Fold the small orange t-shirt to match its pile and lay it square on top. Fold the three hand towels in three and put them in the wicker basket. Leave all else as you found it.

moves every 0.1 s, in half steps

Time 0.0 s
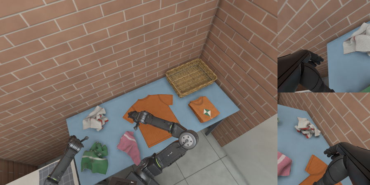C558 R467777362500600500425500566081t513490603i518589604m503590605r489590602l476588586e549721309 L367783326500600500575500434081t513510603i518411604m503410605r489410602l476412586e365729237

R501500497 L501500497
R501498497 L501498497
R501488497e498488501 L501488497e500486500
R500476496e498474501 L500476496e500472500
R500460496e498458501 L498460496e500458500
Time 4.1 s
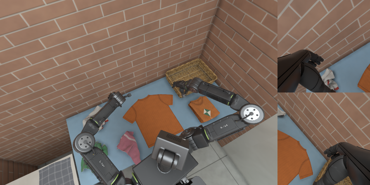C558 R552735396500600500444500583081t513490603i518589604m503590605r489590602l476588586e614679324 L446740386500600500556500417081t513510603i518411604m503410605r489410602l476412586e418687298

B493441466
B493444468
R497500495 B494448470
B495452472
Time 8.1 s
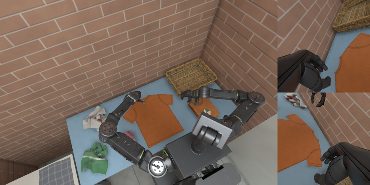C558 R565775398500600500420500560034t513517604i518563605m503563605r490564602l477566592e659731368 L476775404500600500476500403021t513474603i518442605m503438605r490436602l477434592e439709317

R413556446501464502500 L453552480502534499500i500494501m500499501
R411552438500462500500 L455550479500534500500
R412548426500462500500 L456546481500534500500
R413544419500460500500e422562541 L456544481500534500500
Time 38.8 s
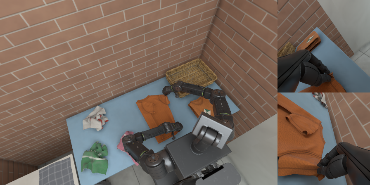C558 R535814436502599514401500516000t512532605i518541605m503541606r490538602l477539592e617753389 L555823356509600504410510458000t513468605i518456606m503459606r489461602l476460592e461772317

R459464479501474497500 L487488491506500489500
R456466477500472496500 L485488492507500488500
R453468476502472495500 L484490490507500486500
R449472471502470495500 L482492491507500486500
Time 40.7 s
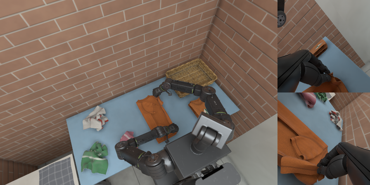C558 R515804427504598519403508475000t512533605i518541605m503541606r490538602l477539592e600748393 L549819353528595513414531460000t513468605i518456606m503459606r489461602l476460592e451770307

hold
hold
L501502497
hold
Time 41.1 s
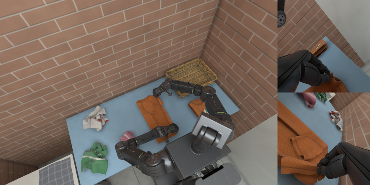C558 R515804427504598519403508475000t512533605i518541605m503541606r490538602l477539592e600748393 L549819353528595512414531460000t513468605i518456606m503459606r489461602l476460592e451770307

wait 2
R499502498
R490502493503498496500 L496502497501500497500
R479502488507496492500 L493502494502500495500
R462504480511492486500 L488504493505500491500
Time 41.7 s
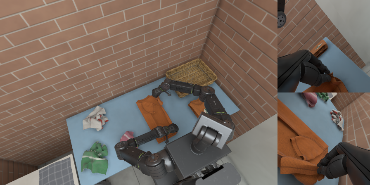C558 R513804426506598521404511474000t512533605i518541605m503541606r490538602l477539592e599748393 L549819353530595513414533460000t513468605i518456606m503459606r489461602l476460592e451770306

R450508473516490482500 L484504490507500488500
R444512471517488479500 L483506488507500486500
R446514470518490478500 L483506488507500486500
R449516471517490481500 L487508491507500486500
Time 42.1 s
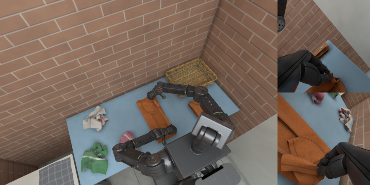C558 R504806422516594531408526470000t512533605i518541605m503541606r490538602l477539592e588747393 L546819351537591517417541462000t513468605i518456606m503459606r489461602l476460592e448769303

R452518474517492481500 L488508493507500488500
R457522474517492481500 L490508493506500489500
R460526477517494481500 L493510494507500490500
R463530478517496481500 L493512494505500491500
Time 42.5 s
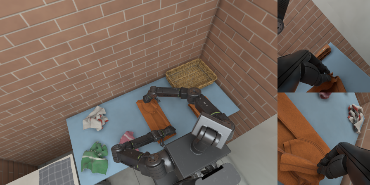C558 R497809418525588540413539469000t512533604i519541605m503541606r490538602l477539592e576746390 L545821350543588520420548463000t513468605i518456606m503459606r489461602l476460592e446767302

R464536479516496482500 L496514495505500491500
R466544480516496482500 L496516495505500491500
R469550481514496482500 L498518496505500491500
R474550481514496482500 L498520496503500492500
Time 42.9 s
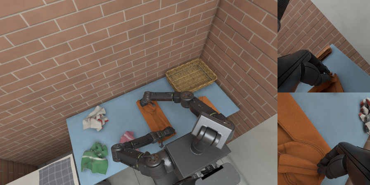C558 R491817416534581548419551471000t512534604i519542605m503541606r490538602l477539592e564748384 L544823350548585523423553465000t513467605i518456606m503459607r489461602l476460592e446766302

R477548484513496485500 L501518497501500493500
R483542488510496489500 L502516499502500495500
R489534492507498492500 L502514499
R496520495504498494500
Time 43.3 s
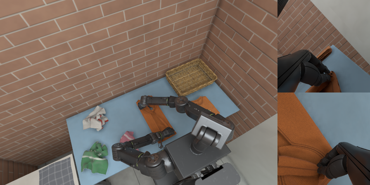C558 R488823414539576553423558473000t512534604i519542605m502541606r490538602l477539592e554751377 L544825350551583523425556465000t513467605i518456606m503459607r489461602l476460592e446766304

hold
hold
hold
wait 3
R504500498 L504502500
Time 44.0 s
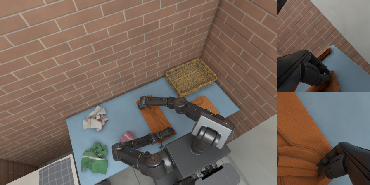C558 R488824414539575553424559473000t512534604i519542605m502541606r490538602l477539592e552752375 L544826350551583523425556465000t513467605i518456606m503459607r489461602l476460592e447766304

hold
hold
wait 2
R502500499499500503500t506535479i496479488m502489493r500502500l500502500 L502502499499500503500t505464478i497521489m501511493r500499500l500498500
R502500499496502506500t503517491i498493496m501500497r500507500l498509501 L501502497498500505500t502481491i499506497m500500497r500493500l499491501
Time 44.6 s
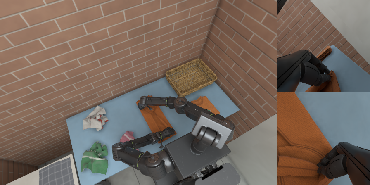C558 R488824414539575553424559473000t512534604i519542605m503541606r490538602l477540592e553752375 L544826350550583523424556465000t513467605i518456606m503459607r489461602l476460592e447767304

R502500499493502510500t501495499i499510500m500514501r499514501l498516501 L501500497496500511500t500504499i499492499m500489499r500487501l499483501
R499500498492504511500t500486500i500515500m501516499r499519500l500520500 L501500497493500514500t500513500i499486500m499486499r499483500l500482500
R498500496490504511500t501484501i499517499m501514499r500515500l502513499 L499500498492500517500t500516500i499485499m500486499r500489500l501489499
R498500496488504512500t500488501i500511499r501508499l502505499 L499500498492500517500t500512501i500490500m500491500r501492499l501494499
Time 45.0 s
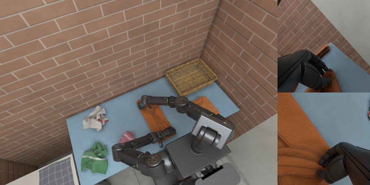C558 R487824414536580549420553472019t513524604i518555605m503556605r489556602l476559592e555752377 L543826350544587520421549464019t513476604i517444606m503445605r489446602l476442592e447767303

R499500498488504512500t500496501i500503500m500502500l501501499 L499500498492500517500t500504500i500498499m500496500r501496500
R499500498490504511500l500501500e511494510 L499500498493500514500i500501500
R499500498493502510500t500501500 L499500498494500511500t500499500
R501500497494502507500 L499500498495500509500
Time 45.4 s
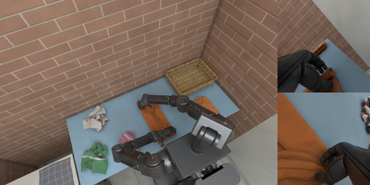C558 R487824413531585543416546470026t513520605i518559605m503558605r490558602l477560592e557752378 L543825350537592517417540462026t513480604i517441605m503441605r490442602l476440592e447768302

hold
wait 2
R502500499
hold
hold
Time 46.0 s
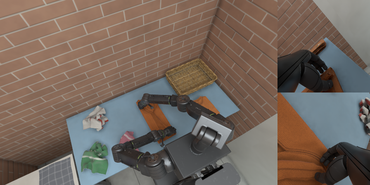C558 R486824413530586542415544470025t513521604i518558605m503558605r490558602l477561592e558752379 L542825349535593516416538461026t513480604i517441605m503441605r489442602l476440592e447768302

R496500495498500505500t500494500i500505500m500505500r500506500l500505500 L498502496500500504500t500505500i500495500m500495500r500494500l501494500
R487498491494500511500 L490502493497500508500
R479498488491500518500 L481500489495500513500
R474496486489502523500t500498500m500502500 L474500486492500517500
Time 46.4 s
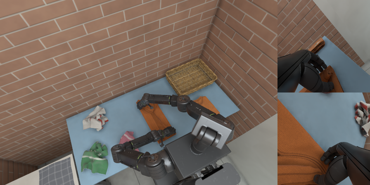C558 R483823412524589539413537469035t513515604i518563605m503563605r490564602l477565592e558752379 L540825348530594514414533461035t513484604i517437605m503437605r489436602l477434592e446767301

R479494488485502525500 L470500483491500519500
R486490489483502526500 L467498482491500519500
R500480491481504526500 L466492483491496519500
R514468491479508525500 L466484483491492519500
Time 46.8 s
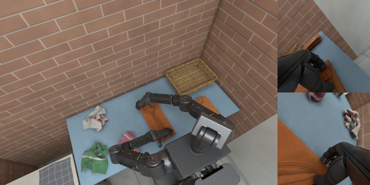C558 R481821410511595529408521468036t513515604i518563605m503564605r490564602l477565592e562754380 L533824345519598509412521458035t513485604i517436605m503436605r489436602l477434592e443764300

R531448486474514525500 L463470487491482519500
R548432480472520524500 L462458489491472518500
R562430471472524520500 L463454491490466516500
R572440464475528516500 L465458492491462513500
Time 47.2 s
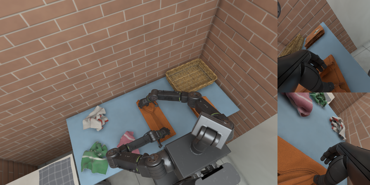C558 R488811406500599514403504477036t513515604i518563605m503564605r490564602l477565592e578755387 L526817344508600506418510444035t513485604i517436605m503436605r489436602l477434592e440763294

R576464460480528509500e606494523 L470468492493464510500
R581484455486528502500 L472480493494464507500
R592498450488528499500 L476490491495466504500
R601502446490530498500 L479494492495468504500
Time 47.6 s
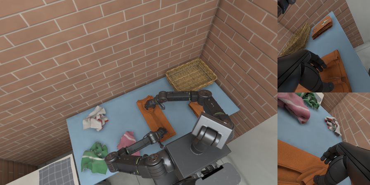C558 R502807398499600506400499494036t513515604i518563605m503564605r490564602l477565592e596755390 L521814342503600503431505427035t513485604i517436605m503436605r489436602l477434592e439763288

R612502441491532500500 L481494491497468504500
R614502438491534500500 L481496493497468504500
R614504433493534499500 L483498492497468504500
R609504431493534499500 L484498494497468504500
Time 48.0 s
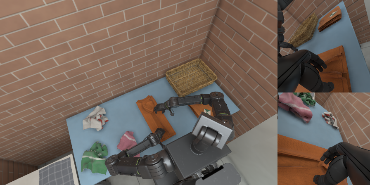C558 R520807388499600502401499513036t513515604i518563605m503564605r490564602l477565592e616757387 L518813341501600502446502416035t513485604i517436605m503436605r489436602l477434592e440765284

R601504428495534498500 L486498493497468504500
R589504427495534498500 L489498494498468501500
R572504427497532499500 L491500495498470501500
R556506425497530499500 L493504494498470501500
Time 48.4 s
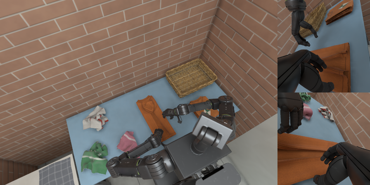C558 R535807375499600500405499532036t513515604i518563605m503564605r490564602l477565592e631759380 L516812341500600500463500407035t513485604i517436605m503436605r489436602l477434592e441767281

R543514427499530498500 L496508495501470502500
R535524428499528498500 L496514495501472502500
R531534430500528500500e510538464 L497522493500472500500
R529542431500528500500 L498526492500474500500
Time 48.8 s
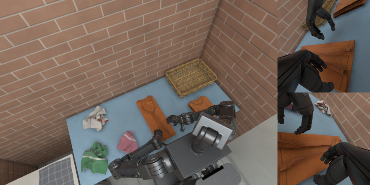C558 R541811363500600500412500548036t513515604i518563605m503564605r490564602l477565592e635765373 L515814340500600500479500402035t513485604i517436605m503436605r489436602l477434592e444771279

R526546437500526500500 L500528491500474500500
R523544445500522500500 L501528493501478502500
R519538456500516500500 L500524496501482502500e513514499
R515532466500512500500 L501520497500486500500
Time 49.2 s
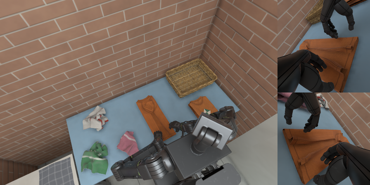C558 R545818355499600500419499559036t513515604i518563605m503564605r490564602l477565592e636772366 L515819339500600500492500400035t513485604i517436605m503436605r489436602l477434592e447775277

R508520479500508500500 L501514497500492500500
hold
hold
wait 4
R500504500 L499500498
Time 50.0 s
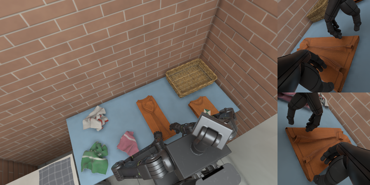C558 R545820353499600500421500561036t513515604i518563605m503564605r490564602l477565592e636774364 L515820339500600500494500400035t513485604i517436605m503436605r489436602l477434592e448776277

hold
hold
R499502498
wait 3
R497512499 L499512498
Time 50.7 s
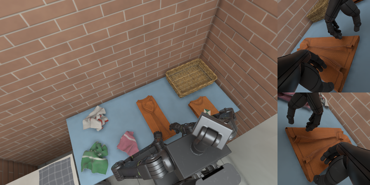C558 R545820353499600500421500561036t513515604i518563605m503564605r490564602l477565592e636774364 L515820339500600500494500400035t513485604i517436605m503436605r489436602l477434592e448775277

R496520500 L497522499
R494528501501500497500 L498530501
R495530503 L499530503
R493530503 L499532503
